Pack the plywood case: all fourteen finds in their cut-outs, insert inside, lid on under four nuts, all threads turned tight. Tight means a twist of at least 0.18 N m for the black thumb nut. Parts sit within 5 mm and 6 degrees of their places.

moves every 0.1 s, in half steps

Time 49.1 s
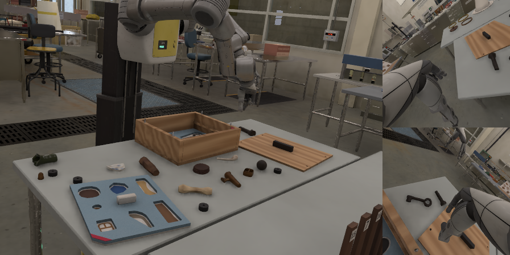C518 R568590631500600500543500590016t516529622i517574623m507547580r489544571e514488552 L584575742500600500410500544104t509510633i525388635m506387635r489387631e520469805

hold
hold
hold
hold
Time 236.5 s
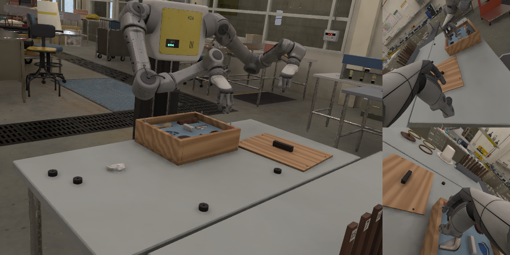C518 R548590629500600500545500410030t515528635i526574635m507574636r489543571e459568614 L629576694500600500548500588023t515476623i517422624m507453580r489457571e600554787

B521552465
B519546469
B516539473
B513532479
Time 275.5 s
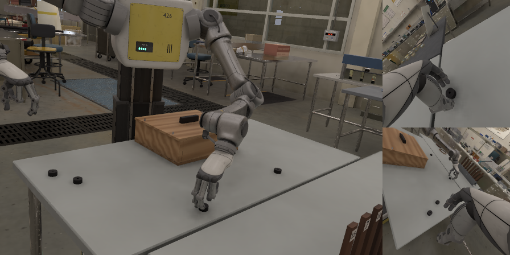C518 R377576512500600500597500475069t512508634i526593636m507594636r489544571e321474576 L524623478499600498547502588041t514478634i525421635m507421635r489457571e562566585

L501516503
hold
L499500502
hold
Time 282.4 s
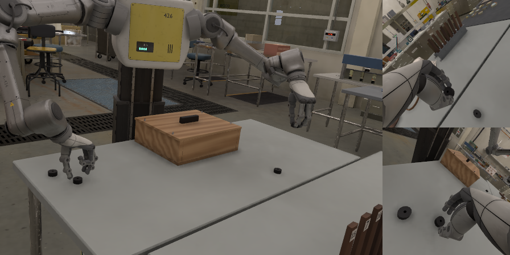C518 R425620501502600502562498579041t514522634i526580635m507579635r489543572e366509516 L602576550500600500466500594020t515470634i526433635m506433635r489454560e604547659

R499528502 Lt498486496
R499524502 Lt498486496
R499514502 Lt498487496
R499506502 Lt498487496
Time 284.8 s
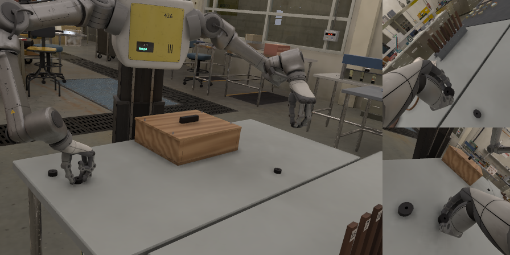C518 R425625501502600502562498579021t515531634i526568635m506568635r489544566e367513516 L602576550500600500466500594020t515470634i526433635m506433635r489454560e604547659

Rt501515496i499492498m500493497r500500497 Lt497487497
Rt501515496m500493498r500501497 Lt497487497
R499490502t501515496r500501497 Lt497487496m500506497
R499478502t501515496 Lt497487496
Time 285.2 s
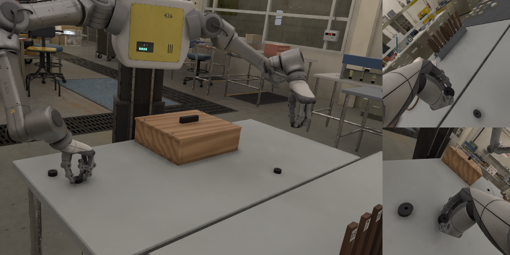C518 R425624501502600502562498579020t515531634i526568635m506568635r489544562e367513516 L602576550500600500466500594020t515470634i526433635m507433635r489454560e604547659

R499456502t501515496r500501498 Lt497487496
R499436502t501515496 Lt497487497
R499412502t500515496r500501499 Lt497487497
R499396502t501516496m500492497r500501499 Lt497487497
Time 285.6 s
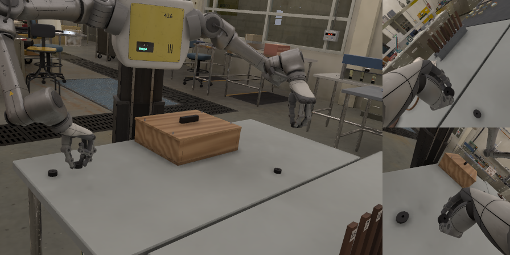C518 R425612501502600501562498579020t515531634i526568635m506568635r489545561e364503517 L602576550500600500466500594020t515470634i526434635m507433635r489454560e604547659

R499390502t501518495i498491497 Lt497486496
R499390502t501520494i498490497m500490496 Lt497486496
R499404502t501521494 Lt497486496
R499424502t501521494e495456509 Lt497487496
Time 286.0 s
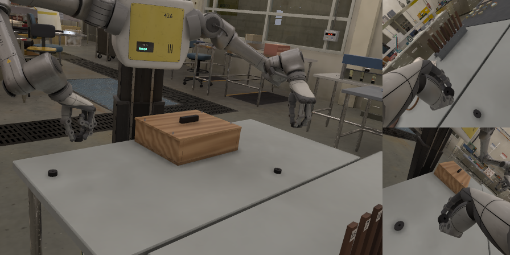C518 R425588501502600501562498579020t515531634i526568635m507568635r489546560e358489521 L602576550500600500466500594020t515470634i526433635m507433635r489454560e604547659

R499450502t501521494 Lt497487496
R498468499t500517495i499491498m500491497 L499500502t497487496
Rt500514496i499493498m500493497 Lt497487497
R499494502t500514496 Lt497487497
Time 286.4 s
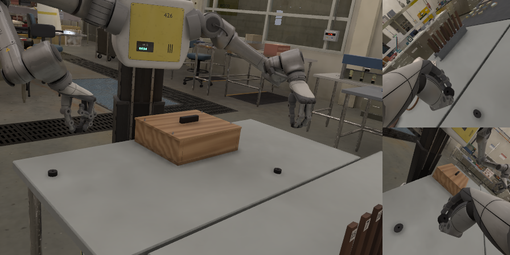C518 R425582501502600501562498579020t515531634i526568635m507568635r489546560e357484522 L602576550500600500466500594020t515470634i526434635m507433635r489454560e604547660

Rt500514496 Lt497487497
Rt500514496 Lt497486496m500506498
Rt500515496 Lt497486496
Rt500515496 Lt497486496 B493501507
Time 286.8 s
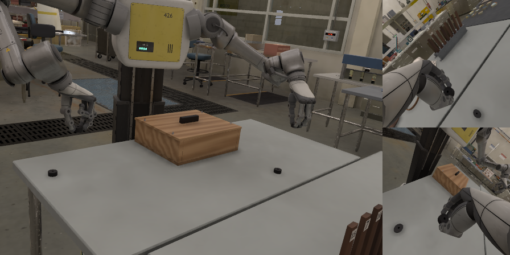C518 R425582501502600502562498579020t515531634i526567635m507568635r489546560e357484522 L603576550500600500466500594020t515470634i526433635m507433635r489454560e604547660

Rt500515496 Lt497487496 B480501519
Rt500515496 Lt497487496 B466502533
Rt500515496 Lt497487497 B454502543
Rt500515496 Lt497487497 B445502552
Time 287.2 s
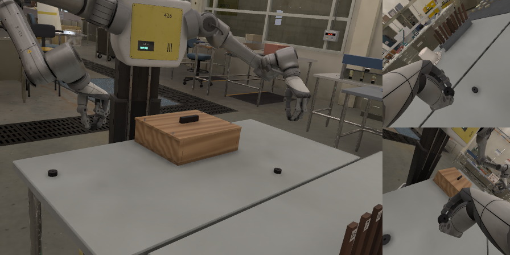C518 R434582511502600502555497584020t515531634i526567635m507568635r489546560e363484526 L606576574500600501458499591020t515470634i526433635m507433635r489454560e598547685

Rt500515496 Lt497487497 B439502558
Rt500515496 Lt497486496 B436502561
Rt500515496 Lt497486496 B438502560
Rt500515496 Lt497486496 B443502555
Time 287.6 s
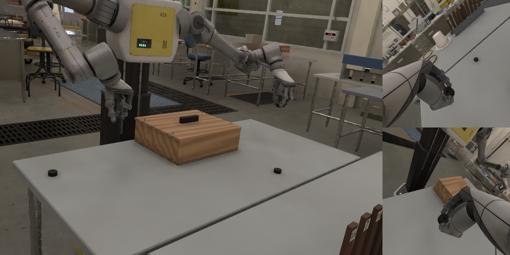C518 R447582534501600502539498592020t515531634i526568635m507568635r489546560e376484536 L606576626500600500443500582020t515470634i526433635m507433635r489454560e580547732

Rt500515496 Lt497487496 B451502547
Rt500515496 Lt497487496 B462502536
Rt500515496 Lt497487496 B476502524
Rt500515496 Lt497487497 B490501511
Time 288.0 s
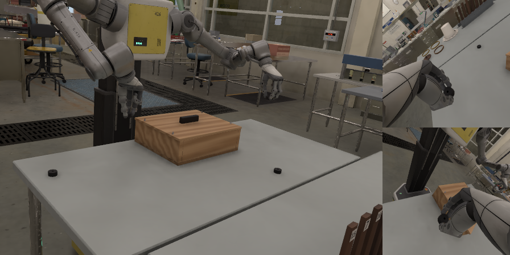C518 R454582550501600502529498596020t515531634i526568635m507568635r489546560e384485543 L602576660500600500434500575020t515470634i526433635m507433635r489454560e564548760

Rt500515496 Lt497487497
Rt500515496 Lt497487497
Rt500515496 Lt497486496
Rt500515496 Lt497486496
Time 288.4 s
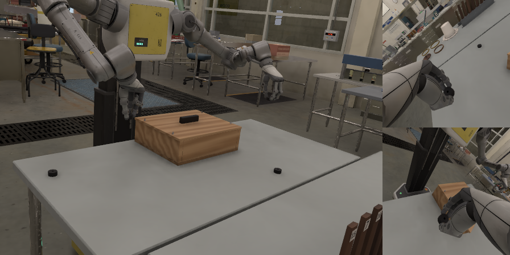C518 R455583548501600502529497596020t515531634i526568635m507568635r489546560e384485543 L602576659500600501434500575020t515470634i526433635m507433635r489454560e563548761

Rt500515496 Lt497486496
Rt500515496 Lt497487496
Rt500514496 Lt497487496
Rt500514496 Lt497487496
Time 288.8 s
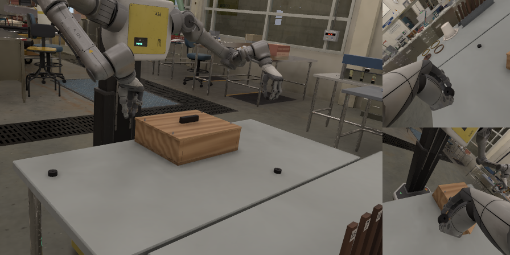C518 R455582549501600502529498596021t515531634i526567635m507568635r489546560e384484544 L602576659500600500434500575020t515470634i526433635m507433635r489454560e563547762

Rt500515496 Lt497487497
Rt500515496 Lt497487497
R502498504500498500500t500515496 L494498500t497487497
R509498505500492500500t500515496 L490500494t497486496
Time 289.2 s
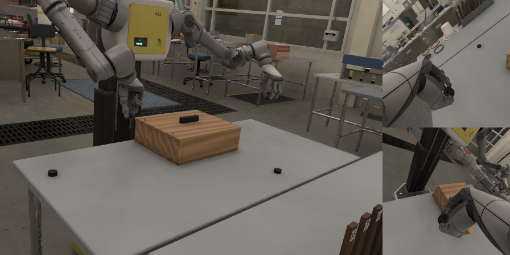C518 R455582549501600502528498596020t515531634i526567635m507568635r489546560e384485544 L602576659500600500434500575020t515470634i526434635m507433635r489454560e563548762

R520500507500484500500t500515496 L478502483t497486496
R533502511500474500500t500515496 L463506470t497486496
R549504517500464500500t500515496 L448508456499500499500t497487496
R564504525500452500500t500515496 L433510443t497487496
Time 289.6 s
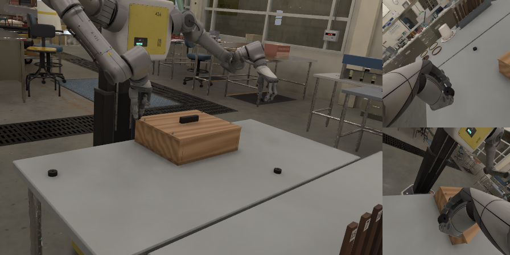C518 R463583552501600503506497600020t515531634i526567635m507568635r489546560e394486542 L593578651501600500434501575020t515470634i526433635m507433635r489454560e563552756

R578504529500442500500t500515496 L422514434t497484495i498508497m500507497
R588506533499434501500t500517496i499492498m499492497 L418516430t497482495m500508497
R591506533499432501500t500519494i499491497m499491496 L412516427497500500500t497480494i498509497m500509496
R584506532499438499500t500521494i498490497m499490496e636516525 L412514427t497480494
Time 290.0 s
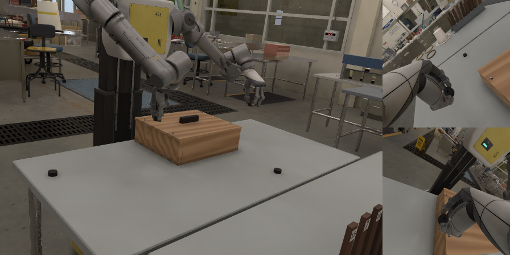C518 R482585558499600503460497592020t515531634i526567635m507568635r489546560e422490542 L576582636501600499434501575020t515469634i526433635m507433635r489454560e562562741

R570502527499446499500t500521494 L414514429t497481494
R555502522499456499500t500520494 L417512431t497481494
R539502516500468500500t500520494 L424510438497498500500t497481494
R525500511500480500500t500520494 L438510450t497481494
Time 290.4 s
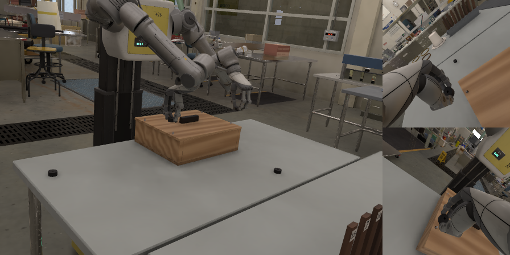C518 R492585562498600503437497577020t515531634i526567635m506568635r489546560e441492548 L561584623501600498433502574020t515469634i526433635m507433635r489454560e558571723

R512500505499490499500t499514496i499493498m500493497 L454508464t497481494
R503498503t499514496 L469504478t497481494
Rt499514496 L484500488t496487497i499506498m500506498
Rt499514496 L493498496t496487497
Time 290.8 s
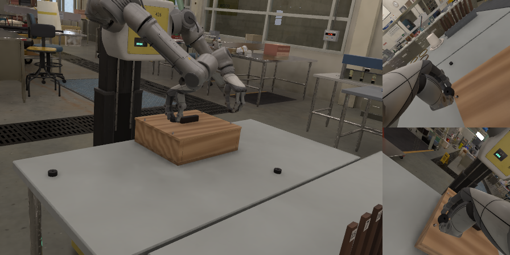C518 R494585563499600502433498574020t515531634i526567635m507568635r489546560e443492549 L554585617501600498433502574020t515470634i526433635m507433635r489454560e556574715

Rt499514496 Lt496487496
Rt499514496 Lt496486496
Rt499514496 Lt496486496
Rt499514496 Lt496487496
Rt499514496 Lt496487496
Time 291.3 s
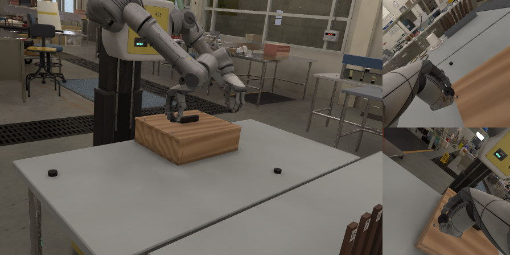C518 R494585563499600502433498574020t515531634i526567635m507568635r489546560e443492549 L554585617501600498433502574020t515470634i526433635m507433635r489454560e555574715

Rt499514496e519488509 Lt496487496
Rt499514496e529470515 Lt496486496
Rt499514496e541454523 Lt497486496
Rt499516496e538460523 Lt497487496
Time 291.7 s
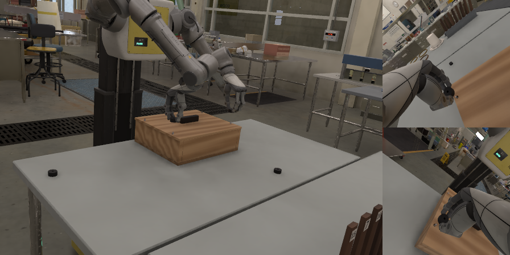C518 R494586563499600502433497575020t515531634i526567635m507568635r489546560e447486551 L554585617501600498433502574020t515470634i526433635m507433635r489454560e555573715

Rt499515496e531474519 Lt497487496
R497498500t499514496 Lt497487496
Rt499514496 Lt497487496
Rt498514496 L497498500501500499500t497487497
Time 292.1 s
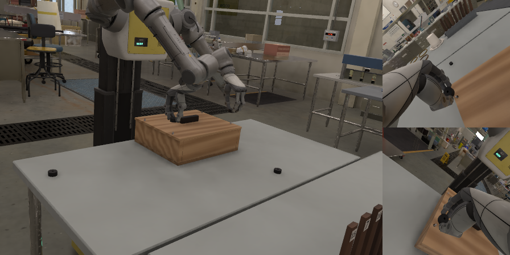C518 R494586563499600502433498574020t515531634i526567635m507568635r489546560e450482553 L554585617501600498433502574020t515470633i526433635m507433635r489454560e555574715

Rt498514496m500493498 Lt497487497
Rt498514496 L499498501t497487497
Rt498514496 Lt497486496e516486503
Rt498514496m500493497 Lt497486496e550450510
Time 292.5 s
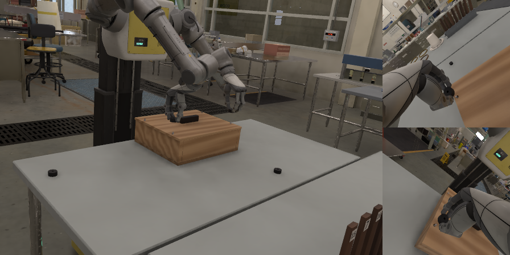C518 R494586563499600502433498574020t515531634i526567635m507568635r489546560e450482553 L554585617502600498433502574020t515470634i526433635m507433635r489454560e557572715

Rt498514496 L497498500t497486496e579416511
Rt498514496 Lt497485496i498507498m499507497e585398506
Rt498515496 Lt497483495i498508498m499508497e578392500
Rt498515496 Lt498480494i498509497m499509496e568390496
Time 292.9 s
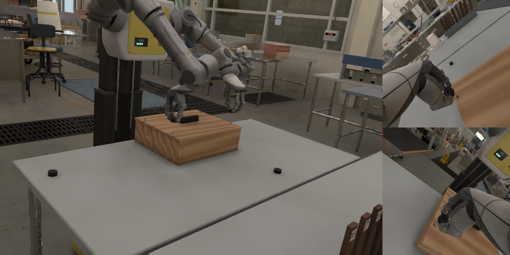C518 R494586563499600502433498574020t515531634i526567635m507568635r489546560e450482553 L554586617502600498433503574020t515470634i525433635m507433635r489454560e573553716

Rt498515496 Lt498480494e559388488
Rt498515496 Lt497480494e551388484
Rt498514496 L499498501t497481494e543390479
Rt498514496 Lt497481494e532394473
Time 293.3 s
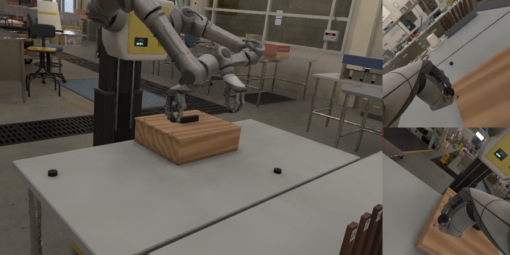C518 R494586563499600502433498574021t515530634i526567635m507568635r489546560e450482553 L554586617502600498433503574020t515469634i525434635m507433635r489454560e583531713

Rt498515496 Lt497481494e525398469
Rt498515496 Lt497481494e519396463
Rt498515496 Lt497481494e512400460
R497498500t498514496 Lt497481494e504404453
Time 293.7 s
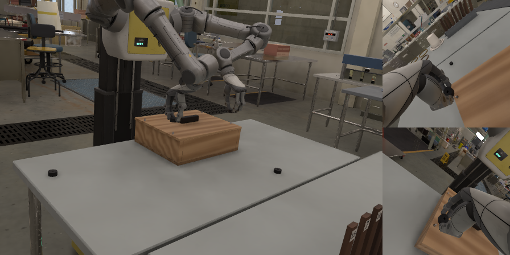C518 R494586563499600502433498574020t515531634i526567635m507568635r489546560e450482553 L554586617502600498433503574020t515469634i525434635m507433635r489454560e587510706

Rt498514496e504506501 Lt497481494e499408453
Rt498514496 Lt497481494e493406448
Rt498515496 Lt497481494e487418448
Rt498515496 Lt497481494e489448464
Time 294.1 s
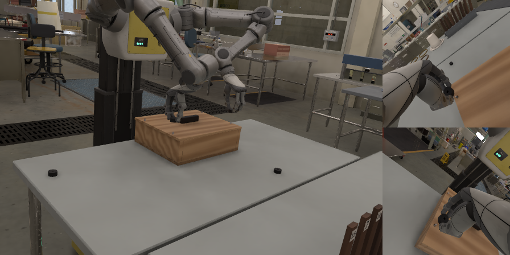C518 R494586563499600502433498574021t515531634i526567635m507568635r489546560e450482553 L554585617502600498433503574020t515469634i525433635m507433635r489454560e586491696

Rt498514496 L499498501t496483495i499508497m500508497
Rt498514496 Lt496487497i499506499m500506498
Rt498514496 Lt496487497
Rt498515496 Lt496487496i499506498
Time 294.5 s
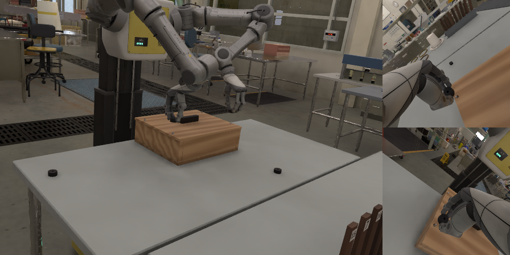C518 R494586563499600502433498574021t515530634i526567635m507568635r489546560e450482553 L554585617502600498433502574020t515470634i526433635m507433635r489454560e585488695

R497502503t498515496 L497502500t496487496
R499512504499500501500t498514496 L501508499t496487496
R499526504t498514496e507538498 L503516497t495487496
R499538504t498514496e500558492 L501530499t495487496
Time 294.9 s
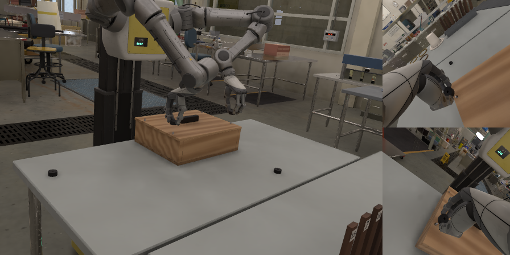C518 R495590563498600502433497574021t515530634i526567635m507568635r489546560e451485553 L555588617502600498433502574020t515470634i526433635m507433635r489454560e585490694

R497542503t498514496e501560493 L497536500t495487496
R497534500t498514496e504542498 L497532500t495487496
R497522500t498515496e509526502 L497526503t495487496
R499512501t498515496 L497518503t495487496
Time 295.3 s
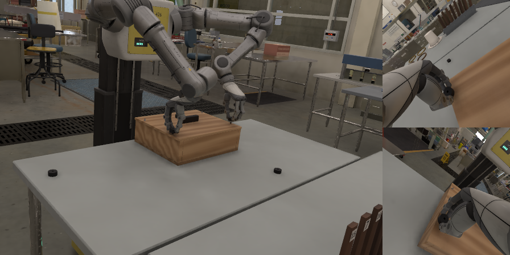C518 R495596563498600502433497574021t515530634i526567635m507568635r489546560e450493552 L555595617502600498433502574020t515470634i526433635m507433635r489454560e585495693

R497510503t498514496 L499514501t495487496
Rt498514496 L499510501t495487496
R497500503500512500500t498516496 L497506500499514499500t495487496
R497500503500540500500t499519495i499493498m499492497 L497502500499542499500t495487497e504490525
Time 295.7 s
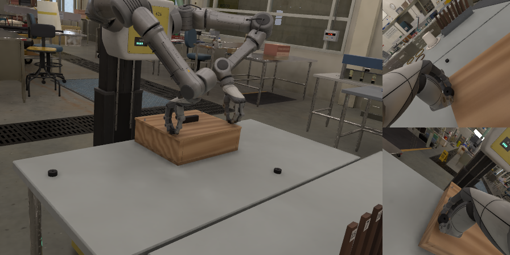C518 R495597563498600501439498579020t515530634i526567635m507567635r489546560e450494552 L555597617502600498439503579020t515470633i526434635m507433635r489454560e586498693

R497502503500570500500t499521494i498491497m499491497 L497500500500570500500t495485496i499507498m500507497
R499502501501590499500t499522493 L497500500501590501500t496482495i498508498m500508497e507472546
R497502500501602499500t499522493 L497500500499602501500t496480494m500509496
R499502501501606499500t499522493 L496500502499606501500t496480494
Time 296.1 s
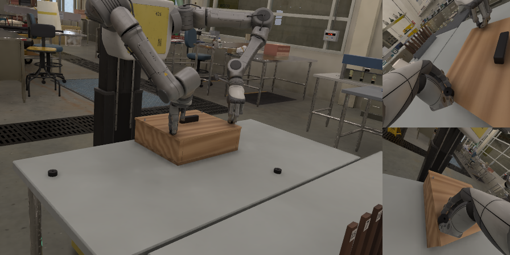C518 R495597563499600502499498600020t515530634i526566635m506566635r489546560e436494546 L555597617500600497499503600020t515470634i525434635m507434634r489454560e587492702

R499500501501608499500t499522493e401494473 L497500503499606501500t496479494m500508497
R497500500501608499500t499521493 L497500503501606501500t496479494
R497500500501606499500t499522493m500492496 L497500503501606501500t496479494
R497500500500606497500t499522493 L499500501500606500500t496480494i499508497
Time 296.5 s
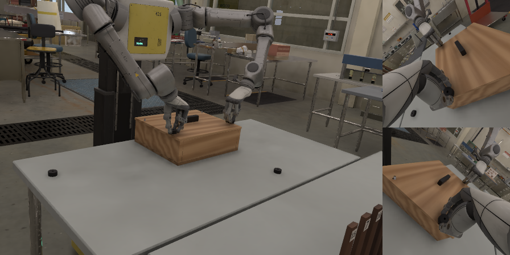C518 R495597563501600502569498573020t515530634i526567635m506567635r489546560e416492541 L555597617499600498569502572020t515470634i525434635m507434635r489454560e587491700

R497500500500606497500t499521493 L499500501499606501500t496480494e487526430
R497500500500608497500t498521494 L499500501501606501500t496480494
R499500501500608497500t498521494 L499500501503606500500t496480494
R496500502500606497500t498521494 L499500501503606500500t496480494
